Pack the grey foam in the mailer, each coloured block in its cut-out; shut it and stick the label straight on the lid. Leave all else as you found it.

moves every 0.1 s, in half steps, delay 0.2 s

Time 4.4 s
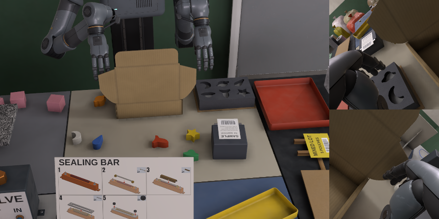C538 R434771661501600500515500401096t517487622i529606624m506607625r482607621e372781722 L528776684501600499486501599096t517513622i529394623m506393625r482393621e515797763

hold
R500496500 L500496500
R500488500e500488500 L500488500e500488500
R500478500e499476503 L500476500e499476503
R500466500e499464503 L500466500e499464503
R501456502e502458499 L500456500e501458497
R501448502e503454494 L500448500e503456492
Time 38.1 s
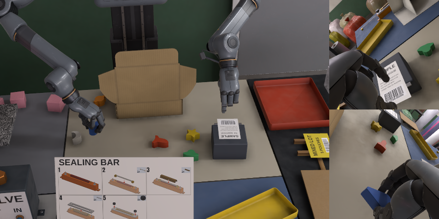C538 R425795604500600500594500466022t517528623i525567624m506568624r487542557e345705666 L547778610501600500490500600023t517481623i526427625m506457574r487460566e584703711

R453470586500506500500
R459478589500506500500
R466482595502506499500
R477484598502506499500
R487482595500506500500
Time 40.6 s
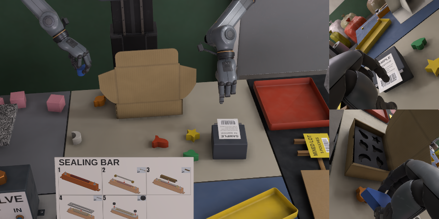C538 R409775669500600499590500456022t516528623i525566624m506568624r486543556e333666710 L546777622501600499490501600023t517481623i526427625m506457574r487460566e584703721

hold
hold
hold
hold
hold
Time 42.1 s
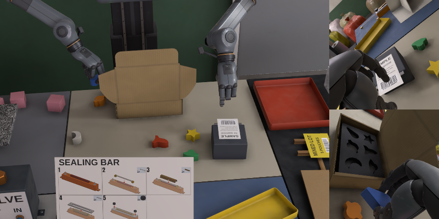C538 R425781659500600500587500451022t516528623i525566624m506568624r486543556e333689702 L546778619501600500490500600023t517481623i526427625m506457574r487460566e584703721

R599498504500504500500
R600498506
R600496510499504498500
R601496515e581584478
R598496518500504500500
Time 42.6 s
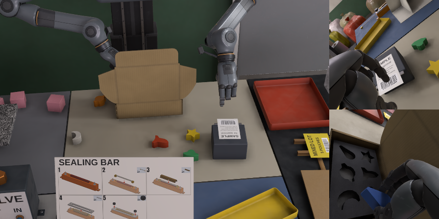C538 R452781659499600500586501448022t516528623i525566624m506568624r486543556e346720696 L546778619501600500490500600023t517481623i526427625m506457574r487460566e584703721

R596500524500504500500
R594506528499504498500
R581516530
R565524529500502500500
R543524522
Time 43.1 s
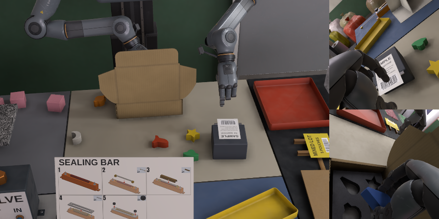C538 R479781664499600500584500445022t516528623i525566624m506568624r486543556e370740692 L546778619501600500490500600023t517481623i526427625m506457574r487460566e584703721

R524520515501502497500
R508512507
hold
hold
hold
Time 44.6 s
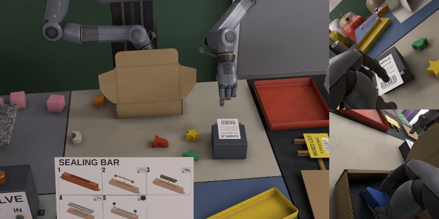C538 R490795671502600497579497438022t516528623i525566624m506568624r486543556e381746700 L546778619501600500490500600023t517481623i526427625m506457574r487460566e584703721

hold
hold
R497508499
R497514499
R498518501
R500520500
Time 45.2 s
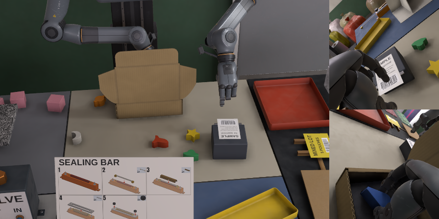C538 R490796671502600497579497438022t517528623i525566624m506568624r486543556e381746699 L546778619501600500490500600023t517481623i526427625m506457574r487460566e584703721

R498516501
hold
hold
hold
Rt501510498i500495499m500494498
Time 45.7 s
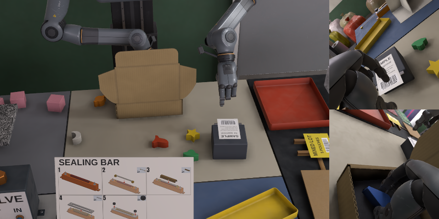C538 R490799671502600497579497438022t517528623i525567624m506568624r486543556e381746700 L546778619501600500490500600023t517481623i526427625m506457574r487460566e584703721

Rt500503499i500498499m500498499
Rt500499500i500501500m500501500
Rt500499500i500501500m500501500
Rt500498500i500502500m500502500
R500504500t500497500i500502500m500502500
Rt500495500i500503500m500503500
Rt500495501m500502500
Rt500495501m500501500
Rt500495501
R498502501t500495501
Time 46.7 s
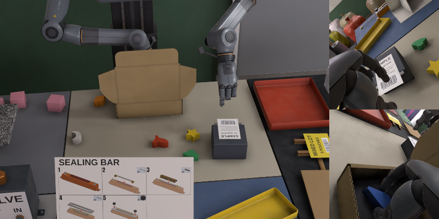C538 R490799670502600497579497438030t517526622i526571624m506573624r486543556e381746700 L546778619501600500490500600023t517481623i526427625m506457574r487460566e584703721

R498494501t500495501
R498484501t500495501
R498470501t500498500r500499502
R494460501r500499505
R467454497500496500500t500501500i500501500r500499505
R438454494500490500500r500499505
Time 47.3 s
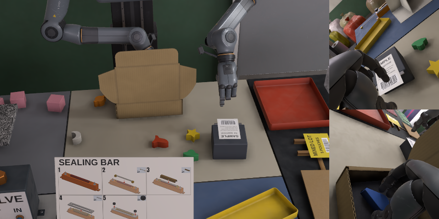C538 R490796671502600497579497438035t517520623i526572624m506573624r486543556e380746699 L546778619501600500490500600023t517481623i526427625m506457574r487460566e584703721

R414460491500488500500r500499505e411452481
R402468486500488500500r500499505
R398474482500486500500
R399480481501484502500
R402486477501486502500
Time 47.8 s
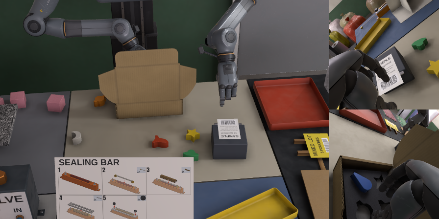C538 R473785669502600497583496445035t517521623i526573624m506573624r487541565e362736697 L546778619501600500490500600023t517481623i526427625m506457574r487460566e584703721

R402488473500486500500
R403492470500484500500
R401494466501482502500
R403498463501482502500
R404500460501482502500
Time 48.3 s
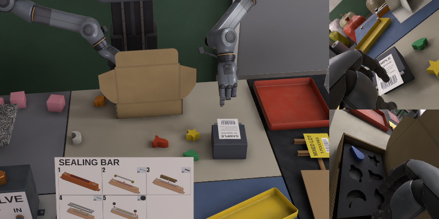C538 R446781663503600497590496457035t517521623i526573624m506573624r487541566e339708695 L546778619501600500490500600023t517481623i526427625m506457574r487460566e584703721

R411500459500482500500
R418500460500482500500
R433498463503484501500
R451498472503488501500
R461498478500490500500
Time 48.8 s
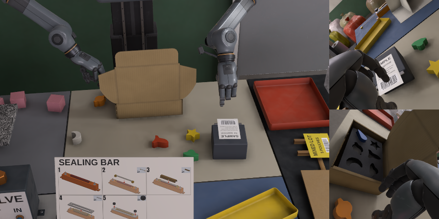C538 R421780652503600497596496473035t517521623i526573624m506573624r487541566e334678690 L546778619501600500490500600023t517481623i526427625m506457574r487460566e584703721

R464498478500490500500
R465498480501488502500
R463496477503484501500
R459494474503482501500
R461490469502480499500
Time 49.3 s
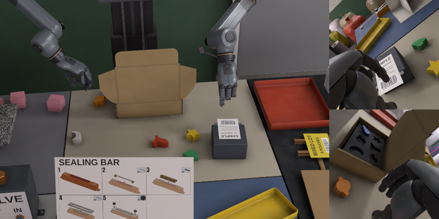C538 R410780645503600497598497483035t517521623i526573624m506573624r487541566e336667685 L546778619501600500490500600023t517481623i526427625m506457574r487460566e584703721

R460490467502478499500
R464486471502472499500
R474486477500466500500
R492490493500466500500
R506496508500472500500
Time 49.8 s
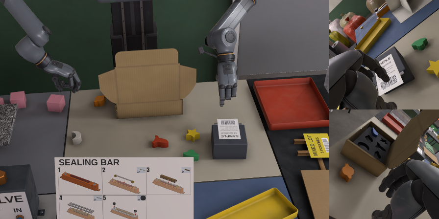C538 R399777637503600499600497502035t517521623i526573624m506573624r487541566e337665682 L546778619501600500490500600023t517481623i526427625m506457574r487460566e584703721

R512502514500480500500
R510504515500488500500
R506502511
hold
hold
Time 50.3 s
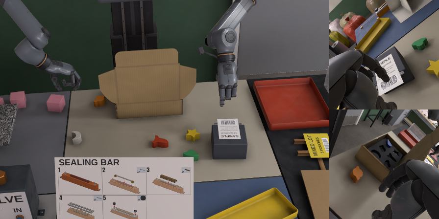C538 R399777638504600499597497525035t517521623i526573624m506573624r487541566e337667680 L546778619501600500490500600023t517481623i526427625m506457574r487460566e584703721

hold
B505500500
B517500500
B527500500
B526500500
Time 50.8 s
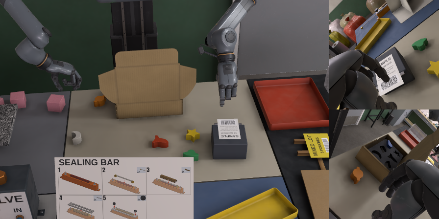C538 R400776638503600499597497525035t517521623i526573624m506573624r487541566e337667679 L546778618501600500490500600023t517481623i526427625m506457574r487460566e584703720

B514500500
hold
hold
hold
hold
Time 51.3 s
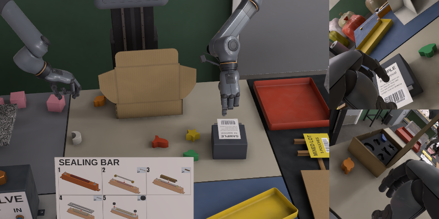C538 R400777627503600500597497525035t517521623i526573624m506573624r487541566e338667670 L547779607500600501490499600023t517481623i526427625m506457574r487460566e585703711

hold
hold
hold
hold
hold
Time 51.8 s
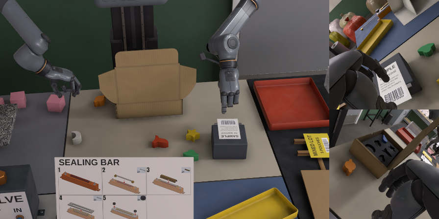C538 R400777628503600500597497525035t517521623i526573624m506573624r487541566e338667670 L547778608501600501490500600023t517481623i526427625m506457574r487460566e584703711

R512502496498496501500
R527508483498492501500
R550514471497484499500
R570518465495478498500
R587522463495474498500
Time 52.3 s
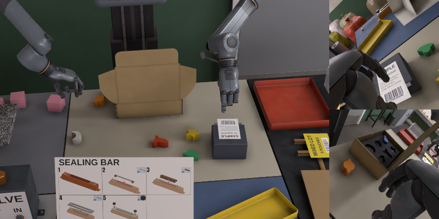C538 R404778627503600498596497529035t517521623i526573624m506573624r487541566e339669668 L547778609501600500490500600023t517481623i526427625m506457574r487460566e584703711

R592522460493472499500e548546420
R598524459492470497500e559546419
R598524459494470497500
R598524462494472497500
R598522462493472495500
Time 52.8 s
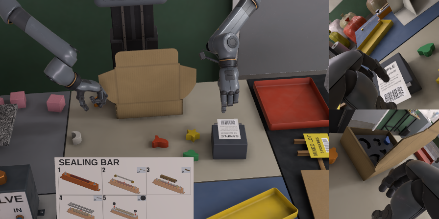C538 R428784617506600495585498553035t517521623i526573624m506573624r487541566e349681648 L547778610501600500490500600023t517481623i526427625m506457574r487460566e584703711

R599522464493472495500e586542444
R599522466493472495500
R601520465493470495500
R599518466494470497500
R602518467495472494500e612534473
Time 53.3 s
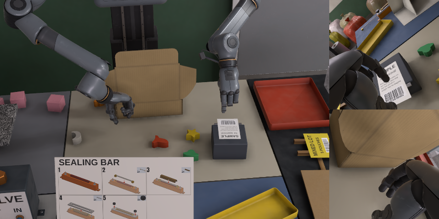C538 R455790606512599491568498574035t517521623i526573624m506573624r487541566e371694632 L547778609501600500490500600023t517481623i526427625m506457574r487460566e584703711

R602518471495472494500
R594516477495472494500
R586512482495474496500
R564510489495482496500
R540506495496490497500
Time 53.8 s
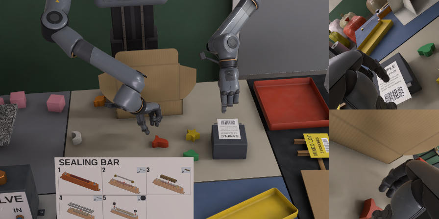C538 R482795598519598492545499589035t517521623i526573624m506573624r487541566e401704626 L547778609501600500490500600023t517481623i526427625m506457574r487460566e585703711

R516504496
R504500498500498500500
R497500499
hold
R500502500
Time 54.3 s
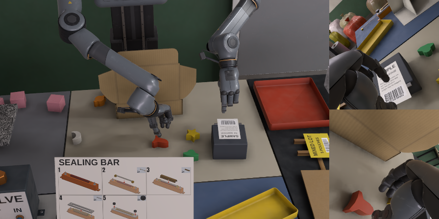C538 R489796597521597492538500592035t517521623i526573624m506573624r487541566e415707628 L547778609501600500490500600023t517481623i526427625m506457574r487460566e585703711

R499512498
R497526495499502498500
R498540492
R498548492
R500544496
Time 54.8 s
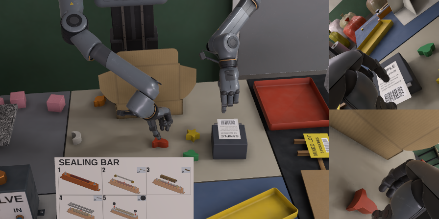C538 R489800596521597491539500592035t517521623i526573624m506573624r487541566e417708629 L547778609501600500490500600023t517481623i526427625m506457574r487460566e585703711

R500532500
R501516502
R498506501
hold
hold
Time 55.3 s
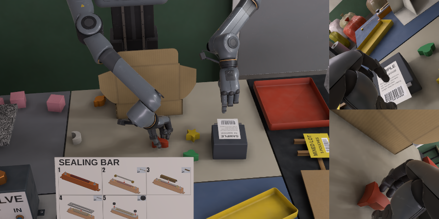C538 R489808596521597491539500592035t517521623i526573624m506573624r487541566e429713635 L547778609501600500490500600023t517481623i526427625m506457574r487460566e585703711

Rt500502500i500498500m500497500
Rt500508500i499492500m500492500
Rt500511500i499489500m500488500
Rt500511500i499489500m500489500
Rt500503499i500499499m500498499
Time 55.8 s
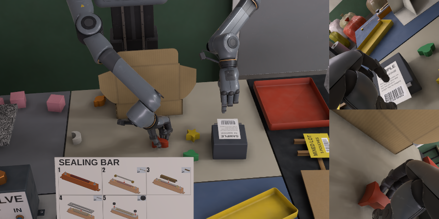C538 R489808596521597491539500592025t517526623i525568625m506567625r487541566e429713635 L547778609501600500490500600023t517481623i526427625m506457574r487460566e585703711

Rt501508498i500498499m500498498r500500498
Rt502514495i500496498m500496497r500500497
Ri500494498m500494497
Rt501514496i499492498m500492497r500500497
Ri499491498r500500497
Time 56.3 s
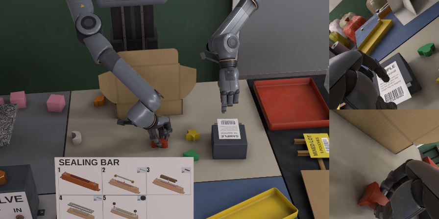C538 R489808595521597491539500592017t517531623i525565624m506564624r487541564e429713635 L547778609501600500490500600023t517481623i526427625m506457574r487460566e585703711

R500500500
Ri499492498r500500497
hold
hold
Rr500501498
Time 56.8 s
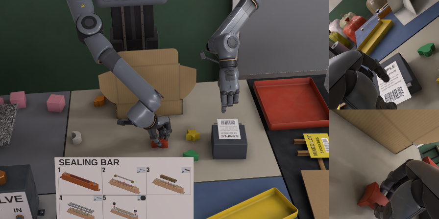C538 R489808595521597491539500592016t517530623i525564625m506563624r487541560e429713635 L547778609501600500490500600023t517481623i526427625m506457574r487460566e585703711

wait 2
R500488500m500494498r500501499e479490486
R496472500e452482473
R473458496500502500500
R448452496500504500500
R419456497500506500500
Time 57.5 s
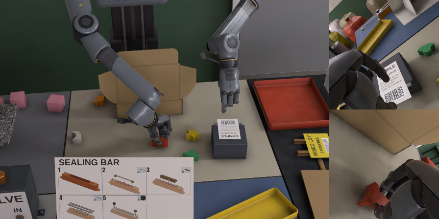C538 R489806595521597491539500592016t516530623i525564625m506563624r487542557e424711632 L547778609500600500490500600023t517481623i526427625m506457574r487460566e585703711

R404460503500508500500
R400466512502510499500e379464498
R399468519502510499500e387460508
R401472527500512500500e390462519
R401474532500512500500e395462528
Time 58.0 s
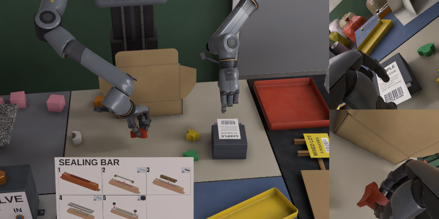C538 R468794596520597489545501589016t516531623i525564625m506563624r486542557e392703627 L547778609501600500490500600023t517481623i526427625m506457574r487460566e584703711

R401476536503514501500
R403476540503514501500
R403480544500516500500
R405482548500516500500e420458558
R408484553503518501500e427456563
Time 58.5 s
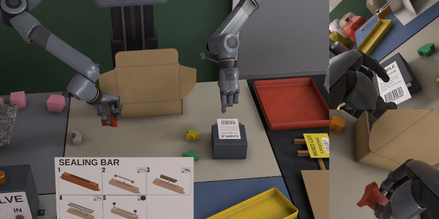C538 R441787604519597487556500583016t516531623i525564625m506563624r486542557e365692636 L547778609501600500490500600023t517481623i526427625m506457574r487460566e585703711

R411484554502520499500e434456568
R410486556502524499500e440452575
R414482556500526500500
R421478553500526500500
R433474549501524502500
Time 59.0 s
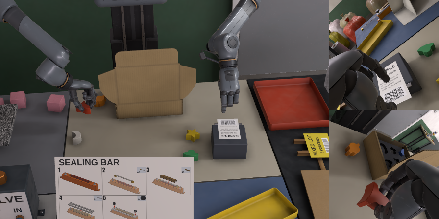C538 R416783619517597483571500571016t516531623i525564625m506563624r486542557e345680655 L547778609501600500490500600023t517481623i526427625m506457574r487460566e584703711

R452476534501518502500
R474482518502510499500
R488490507502504499500
hold
hold
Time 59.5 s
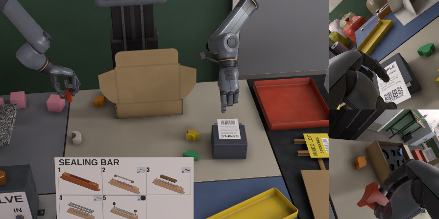C538 R401777629513597480583500556016t516531623i525564625m506563624r486542557e337668671 L547778610501600500490500600023t517481623i526427625m506457574r487460566e584703711

hold
B499500500
B491500500
B480500500
B472500500
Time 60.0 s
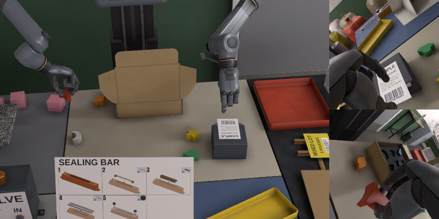C538 R400777630513597481583500556016t516531623i525564625m506563624r486542557e337667672 L547778609501600500490500600023t517481623i526427625m506457574r487460566e584703711

Rt503514496 B476500500
hold
hold
hold
hold
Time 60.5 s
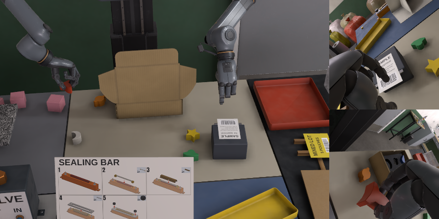C538 R399776642513597480583501556016t517530623i525564625m506563624r486542557e336667682 L546777622501600499490501600023t517481623i526427625m506457574r487460566e584703721

hold
hold
R498496510
hold
hold
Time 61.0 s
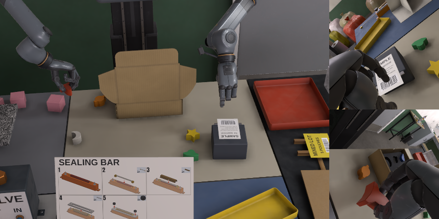C538 R400777639513597481583500556016t517530623i525564625m506563624r486542557e337667682 L546778619501600500490500600023t517481623i526427625m506457574r487460566e584703721

hold
R510502506500502500500
R525506516500504500500
R548512527500506500500
R569518532498510501500
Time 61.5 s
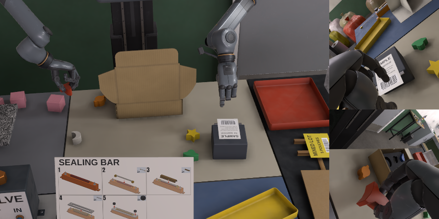C538 R400777639513597481583500556016t517530623i525564625m506563624r486542557e337667682 L546778619501600500490500600023t517481623i526427625m506457574r487460566e584703721

R585522532498516501500
R595520529500518500500
R597514530500518500500
R596508528500520500500
R600500527500522500500
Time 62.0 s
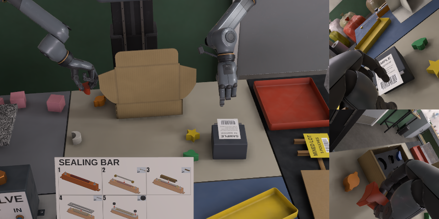C538 R419782647510597480589500546016t517530623i525564625m506563624r486542557e338674677 L546778619501600500490500600023t517481623i526427625m506457574r487460566e584703721

R602496526497524499500t501514496
R601492524497526499500
R602492523497528499500
R603498516497528499500
R604506509499528498500
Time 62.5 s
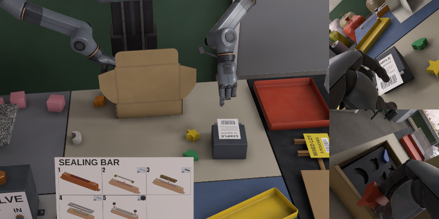C538 R446782654506598479596500528016t517530623i525564625m506563624r486542557e342697674 L546778619501600500490500600023t517481623i526427625m506457574r487460566e584703721

R594518494500524500500
R580528480500518500500
R559530478500512500500
R534522482498508501500
R513512491
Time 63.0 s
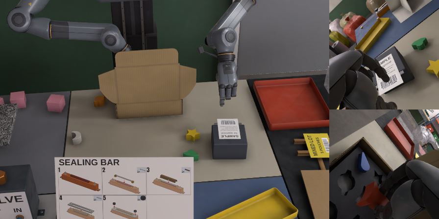C538 R472785654501598478600500506016t517530623i525564625m506563624r486542557e360725674 L546778619501600500490500600023t517481623i526427625m506457574r487460566e584703721

R503504496499502498500
hold
hold
R499506498502496499500
R497514499503494496500
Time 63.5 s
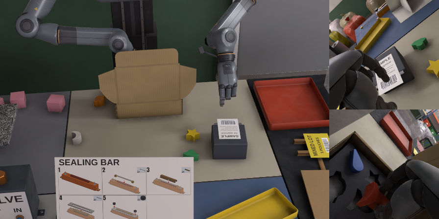C538 R476788652501598478600500502016t517530623i525564625m506563624r486542557e365729674 L546778619501600500490500600023t517481623i526427625m506457574r487460566e584703721

R497522499506492495500
R497528499508492494500
R496524497504494495500
R497520499504496498500
R500516500
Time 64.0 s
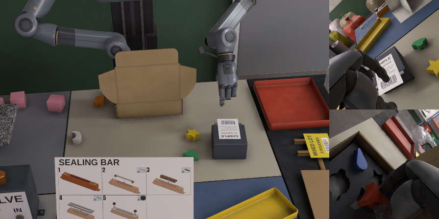C538 R476792652505598482600496507016t517531623i525564625m506563624r486542557e364728672 L546778619501600500490500600023t517481623i526427625m506457574r487460566e584703721

R501514502
R501508502
hold
hold
R500508500
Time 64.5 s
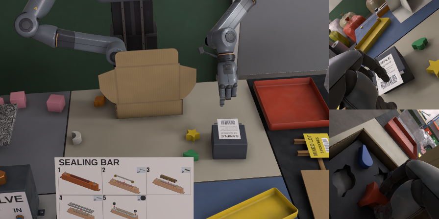C538 R476796651506598483599495509016t517530623i525564625m506563624r486542557e364728672 L546778619501600500490500600023t517481623i526427625m506457574r487460566e584703721

R500516500
R498520501
R498518501
hold
R498512501
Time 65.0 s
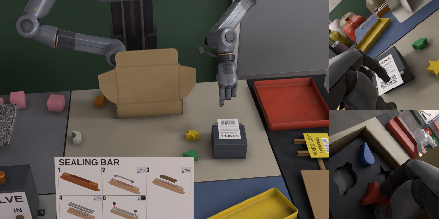C538 R476798651507598483599495509016t516531623i525563624m506563624r486542557e365728672 L546778619501600500490500600023t517481623i526427625m506457574r487460566e584703721

hold
hold
hold
Lt500503501i500495501m500500504
Lt500513502i501484502m500495522
Lt500523501i502478501m500472543
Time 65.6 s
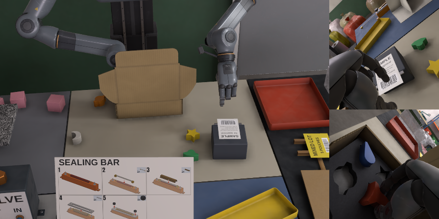C538 R476799652507598483599495509016t516531623i525563624m506563624r486542557e365729673 L546778619501600500490500600023t517481623i526426625m506457575r487460566e584703721

Lt500526498i503474497m500448543
Lt500519497m500448526
Lm500462507
Lm500482500
Li500499500m500492499
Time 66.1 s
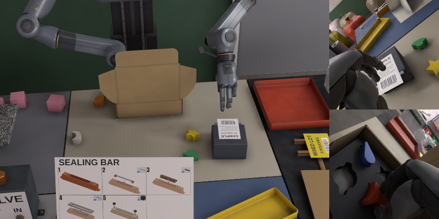C538 R476799652507598483599495509016t516531623i525563624m506563624r486542557e365729673 L546778619501600500490500600094t517511623i529395624m506405625r487460566e584703721

Rt502510497i500494498m500495498
Rt501503499i500498499m500498499
Rt500499500i500501500m500501500
R497506499t500499500i500501500m500501500
Rt500498500i500502500m500502500
Rt500497500i500503500m500502500
Rt500495501i500504501m500503500
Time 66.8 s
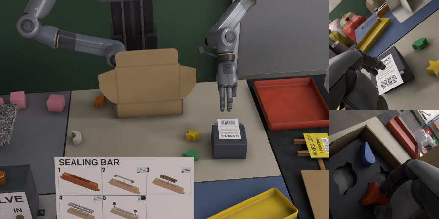C538 R476799652507598483599495509018t516530623i525565624m506565625r486542557e365729673 L546778619501600500490500600096t517513622i529394623m506393625r487460566e584703721

Rt500495501i500505501
Rt500494501
Ri500505501
R499504498t500494501
R499496498
R498484501
R498466501m500501500
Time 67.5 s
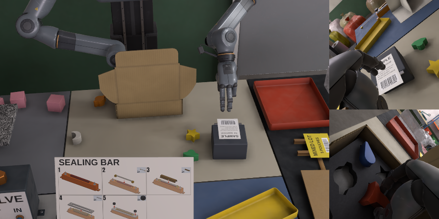C538 R476799651507598483599495509024t516527623i525568625m506568625r486542557e365729673 L546778619501600500490500600096t517513622i529394623m506393625r487460566e584703721

R491454500t501501500i500499500r500499504
R457458504t501502500r500498506
R424466511r500498507
R401472514503500501500r500499505
R393476511504502503500i500499500r500500504
